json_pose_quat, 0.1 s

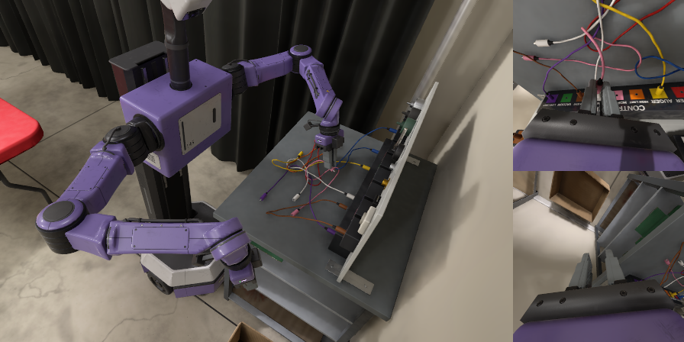R 543 -296 932, 20 21 -96, -72 70 0, 27. L 523 233 912, 34 -12 -93, 33 94 0, 12. Base. Camera 700 -607 1674, -34 61 -72, 82 56 8
{"right": {"position": [0.543, -0.296, 0.932], "rotation": [0.137, -0.385, 0.911, 0.058], "gripper": 0.027}, "left": {"position": [0.523, 0.233, 0.912], "rotation": [0.180, 0.164, 0.969, -0.033], "gripper": 0.012}, "base": [0.000, 0.000, 0.000]}

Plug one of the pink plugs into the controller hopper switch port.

{"left": {"position": [0.566, 0.263, 0.867], "rotation": [0.216, -0.003, 0.976, 0.002], "gripper": 0.000}}
